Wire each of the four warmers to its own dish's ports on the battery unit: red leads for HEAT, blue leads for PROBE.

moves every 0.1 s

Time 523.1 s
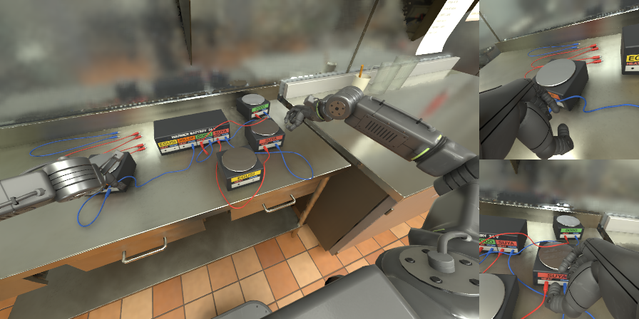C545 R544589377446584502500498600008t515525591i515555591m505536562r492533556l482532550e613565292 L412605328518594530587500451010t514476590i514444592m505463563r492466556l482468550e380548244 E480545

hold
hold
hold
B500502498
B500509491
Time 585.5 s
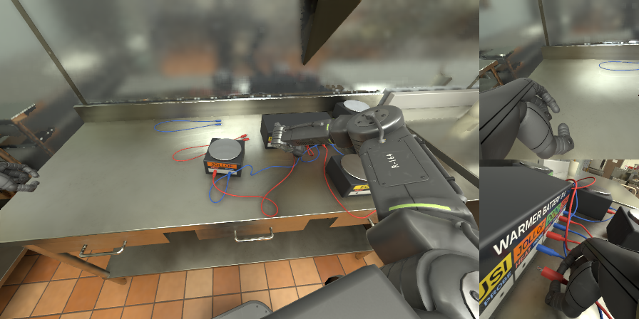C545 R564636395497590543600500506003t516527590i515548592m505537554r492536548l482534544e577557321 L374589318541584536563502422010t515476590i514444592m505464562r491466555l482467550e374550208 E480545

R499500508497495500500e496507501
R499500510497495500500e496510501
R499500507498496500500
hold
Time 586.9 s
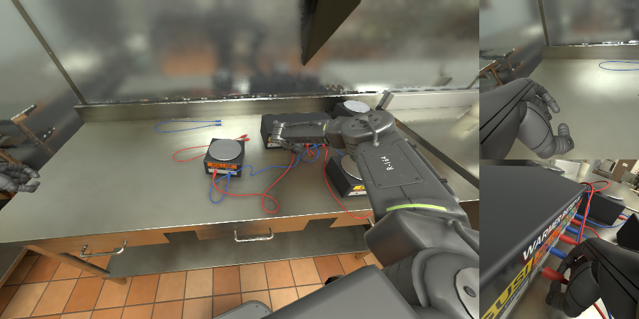C545 R563637400495592538599501512003t515528590i516548592m505538553r492536547l482535543e574560322 L374590318541584536563502422010t515476590i514444592m505464562r491466555l482467550e374550208 E480545

R501499502t501506497i501494497
Rt501507497i501493497
Rt501508496i501492496
Rt502509496i502491495
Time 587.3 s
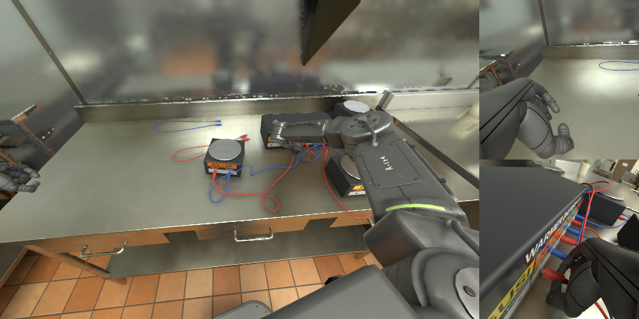C545 R563636401495592539599501512002t515528590i515548592m505538553r492536547l482535543e574560322 L374590318541584536563502422010t515476590i514444592m505464562r491466555l482467550e374550208 E480545

Rt502510495i502490494
Rt501511495i502489494
Rt501511495
R500500500501501500500t502516492i503485491
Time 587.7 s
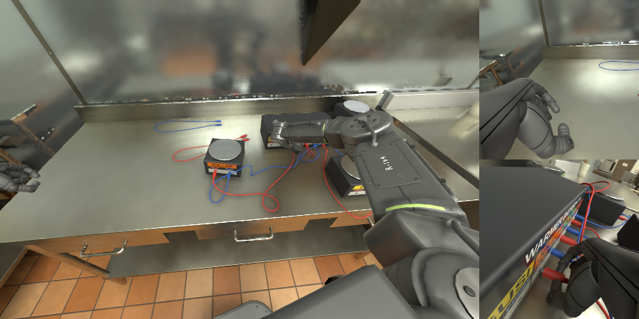C545 R563636401495592539599500512002t515529590i518548592m505538553r492536547l482535543e574560322 L374590318541584536563502422010t515476590i514444592m505464562r491466555l482467550e374550208 E480545

R498500501502504500500t503520488i502481486
R497500502503505500500i502480485
R498499503t504521487
R499499504
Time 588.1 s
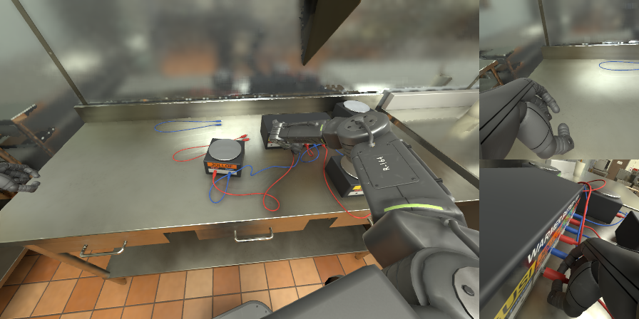C545 R563637401496591541600500508001t514529589i515548591m505538553r492536547l482535543e573561323 L374590318541584536563502422010t515476590i514444592m505464562r491466555l482467550e374550209 E480545

R499499505501501500500
R499500505
hold
hold
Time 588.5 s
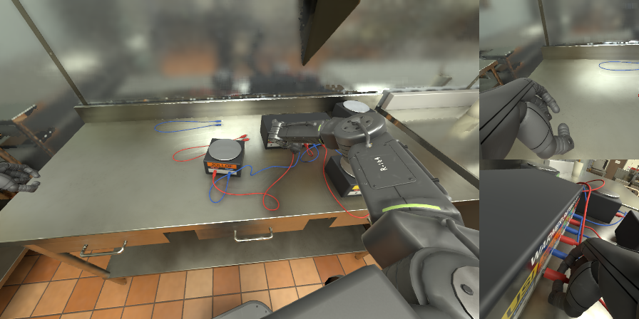C545 R562636402497591542600500507001t513530589i515548591m505538553r492536547l482535543e571562324 L374590318541584536563502422010t515476590i514444592m505464562r491466555l482467550e374550209 E480545

hold
R500499501t505517490i504483489
R501499500t502507497i501493497
R501499499t500499500i500499500
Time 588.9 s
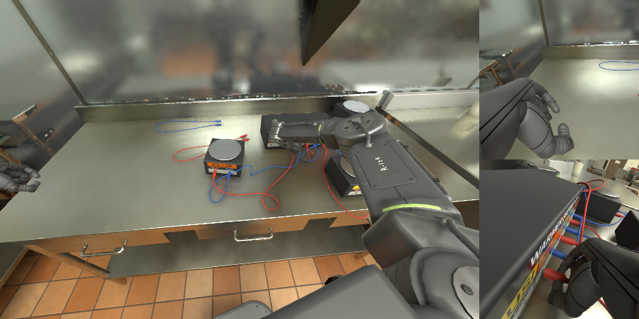C545 R563636402497591542600500507002t513529590i515549592m505538553r492536547l482535543e572561323 L374590318541584536563502422010t515476590i514444592m505464562r491466555l482467550e374550209 E480545

R501499499i500501500
R501499495t500498500i500501500
R502499490i500501499
R502498487
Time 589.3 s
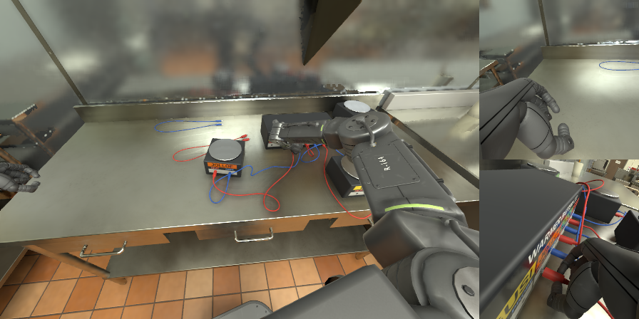C545 R563636400497591542600500507005t513527590i515551592m505538553r492536547l482535543e573561322 L374590318541584535563502422010t515476590i514444592m505464562r491466555l482467550e374550208 E480545

R501498487
R500498490
Ri500501500m500499503r500500501l500498502
Rt501500500m500500505r500498505l500499502
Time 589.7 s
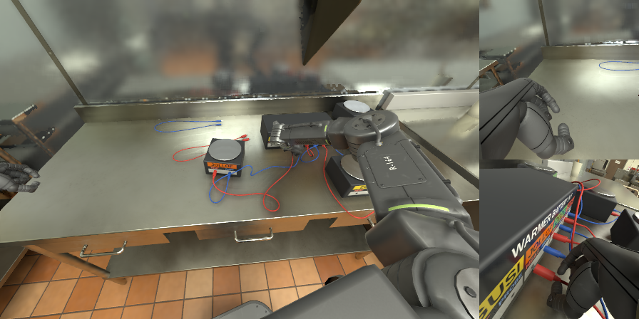C545 R563636397497591542600500507005t513527590i515551591m505537554r492536548l482534544e576559322 L374590318541584536563502422010t515476590i514444592m505464562r491466555l482467550e374550208 E480545

Rm500500505r500499504l500498505
Rt501500501m500500505l500500503
Rm500500504r500500502l500500502
R501500499t500503501i500498501m500499504r500499504l500499503
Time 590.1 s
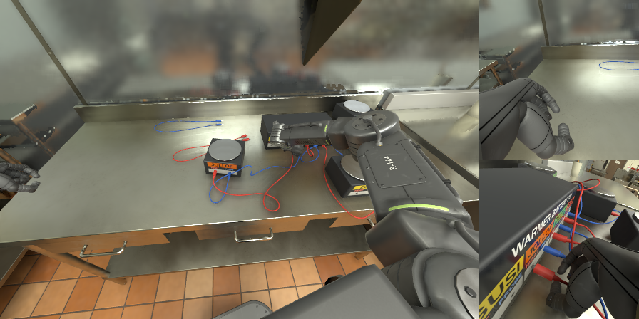C545 R563636397497591542600500507005t514527590i515552591m505537560r492535552l482534547e576559322 L374590318541584536563502422010t515476590i514444592m505464562r491466555l482467550e374550208 E480545

R501502499t500505500i500496500
R501503499i500495500
R501503499t501504500i501495500
Rt500503500i500495500
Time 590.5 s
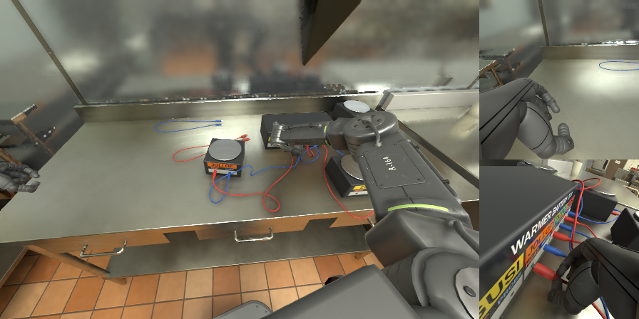C545 R563637397497591542600500507000t514531591i516547592m505536562r492534555l482532550e576560322 L374590318541584536563502422010t515476590i514444592m505464562r491466555l482467550e374550208 E480545

Rt500498500i500499500
Rt501503497i501495497m500500499r500500499
Rt501508495i502491495m500500497r500500498l501501498
Rt501511494i502490494r500500497
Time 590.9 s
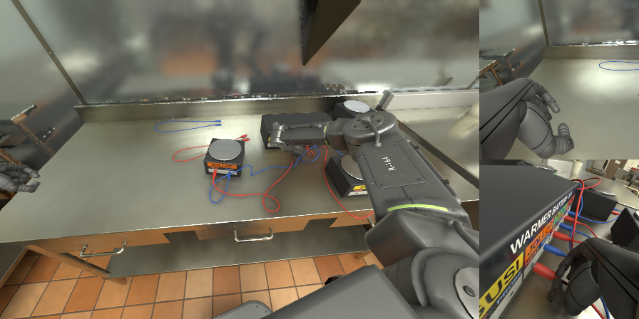C545 R563637397497591542600500507000t515531590i517546592m505536560r492534554l482533549e576560322 L374590318541584536563502422010t515476590i514444592m505464562r491466555l482467550e374550208 E480545

R500498502m500500497
R500497506t501509496i501491495m500500497r500500498l501500498
R499498509t501508496i501492495r500500498
R499498510i501491495m500500497r500500498l500500498
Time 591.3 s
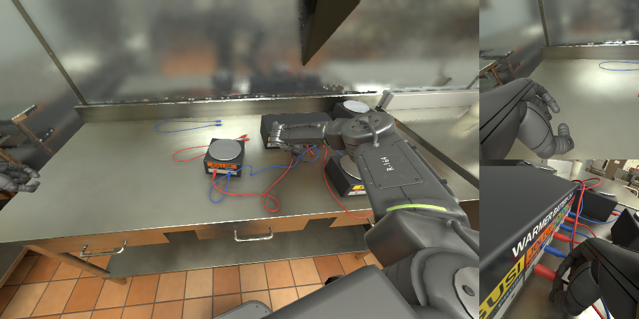C545 R563637398497591541600500507000t513532590i516546592m505536557r492534552l483533547e575560322 L374589318541584536563502422010t515476590i514444592m505464562r491466555l482467550e374550209 E480545

R499499510t503509495i502490494r500500498l500500498
R498499509t502510495m500500497r500500498
R498499504r500500498l500500498
R499499498m500501498
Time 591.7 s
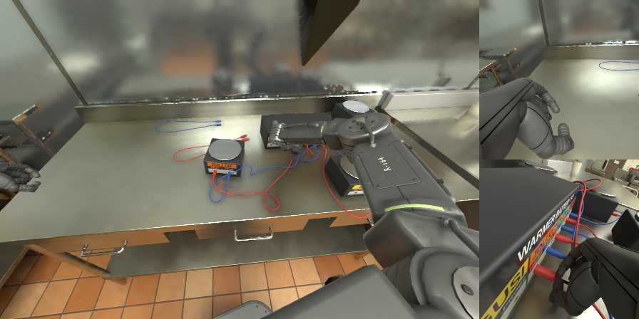C545 R563636400497591542600500507000t513532590i516545591m505536554r492533549l482533544e573561323 L374590319541584536563502422010t515476590i514444592m505464562r491466555l482467550e374550210 E480545

R500499496
Rm500501499r499501499l500501499
hold
hold
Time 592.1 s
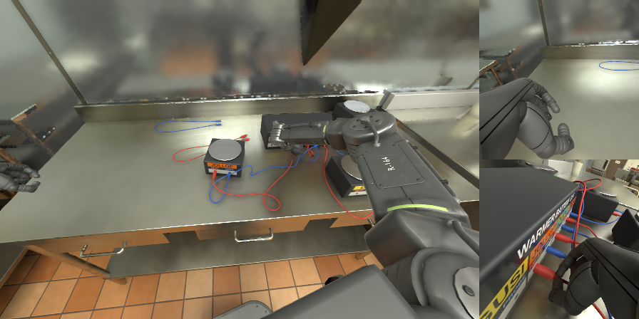C545 R563636398497591542600500507000t514532590i516545592m505537553r491534548l482534543e575560322 L374590318541584535563502422010t515476590i514444592m505464562r491466555l482467550e374550208 E480545

R500499498t502508496i502491495r500501499l500501499
hold
Ri502492495
Rt501505497i501496497m500500502r500500501l500500501
Rt500497500i499504499m500499506r500499505l501498505
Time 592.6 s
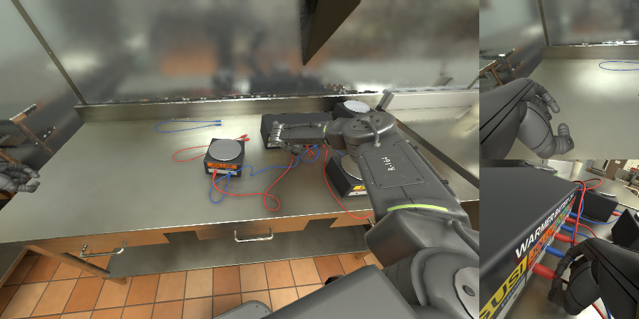C545 R563636398497591542600500507000t515532590i517546592m505537554r492535548l482535543e575560322 L374590318541584536563502422010t515476590i514444592m505464562r491466555l482467550e374550208 E480545

R500499500t500492501i498508500m500500507l500498504
Rt500491501i498510500m500500505l500499505
Rm500500502r500500502
Rt500498500i499503500m500500503r500500502l501500503
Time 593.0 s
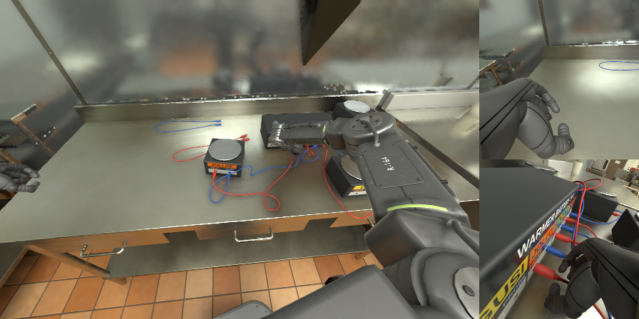C545 R563636398497591542600500507010t514524591i515555591m505537560r492534552l482533548e575560322 L374590318541584536563502422010t515476590i514444592m505464562r491466555l482467550e374550208 E480545

Rl500500501
Rm500500502r500500502l500500501
Rr500500502
R501498499
R501495497
R501490495e502491500
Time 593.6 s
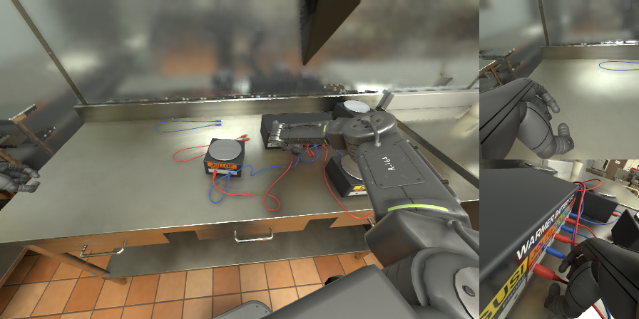C545 R563636398497591542600500507010t514524591i514556592m505537562r492534555l482533550e575560322 L374590318541584536563502422010t515476590i514444592m505464562r491466555l482467550e374550208 E480545

R502485491
R502481488
R502478485
R502476486
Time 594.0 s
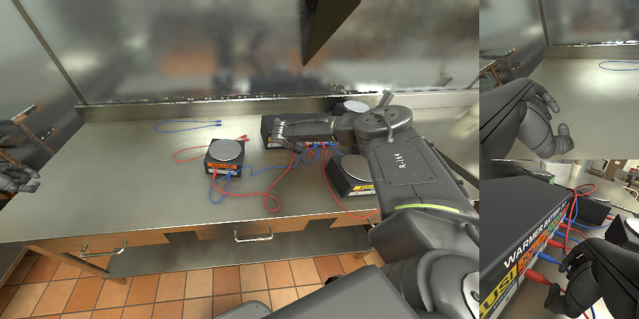C545 R563630395497591542600500507010t514524591i514556592m505537562r492534555l482533550e579556321 L374590318541584536563502422010t515476590i514444592m505464562r491466555l482467550e374550208 E480545

R502482489
hold
hold
hold
R500499499
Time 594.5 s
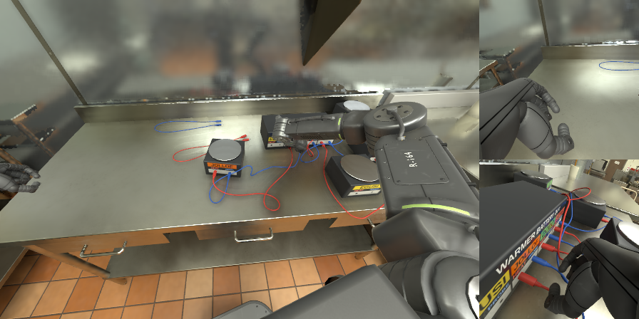C545 R563627393497591542600500507010t514524591i514556592m505537562r492534555l482533550e582553319 L374590318541584536563502422010t515476590i514444592m505464562r491466555l482467550e374550208 E480545

hold
hold
hold
R501482499500499500500 L490508503499497503500
R500464498500497500500 L482515506498495505500
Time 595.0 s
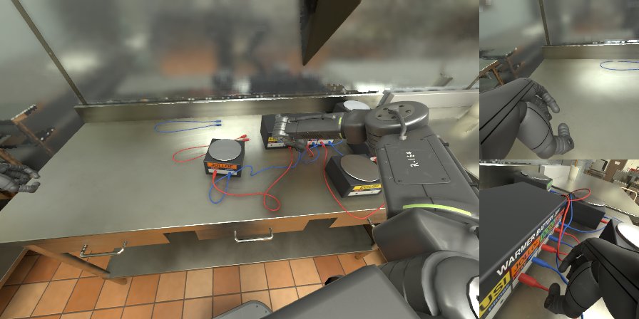C545 R563624393497591542600500508010t514524591i514556592m505537562r492534555l482533550e582553319 L373591318540585536564502423010t515476590i514444592m505464562r491466555l482467550e374550208 E480545

R496446495501488500500e522474487 L482515506498495505500
R492440491502477500500e533473479 L489509503
R488445486503467500500e540478473
R486457483504460501500e543488469
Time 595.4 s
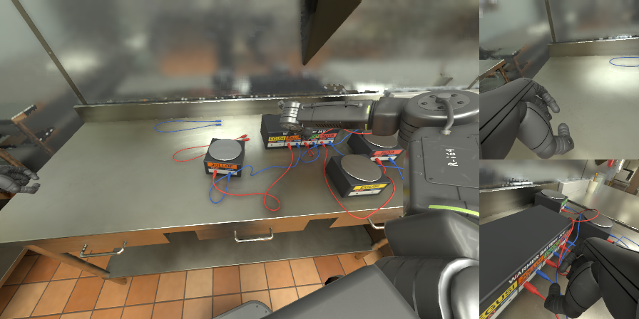C545 R560607390487590541595500532010t514524591i514556592m505537562r492534555l482533550e592545313 L369594320536586536566503425010t515476590i514444592m505464562r491466555l482467550e374549211 E480545

R484472483504457502500
R483485483504455502500
R482491484504454503500
R482492484504453503500
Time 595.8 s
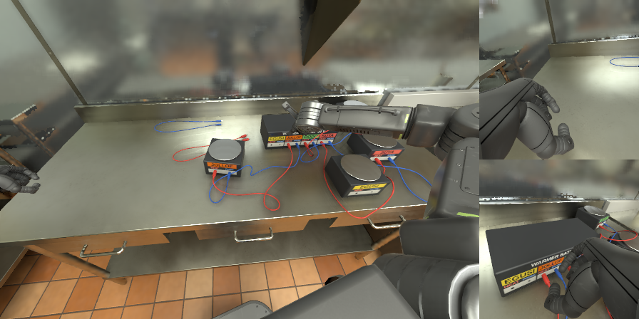C545 R555602386469589535574499568010t514524591i514556592m505537562r492534555l482533550e604545303 L369594320535586536567504425010t515476590i514444592m505464562r491466555l482467550e374549211 E480545

R482486484504453504500
R483481483504454505500
R484476485503457505500
R485474487503462505500
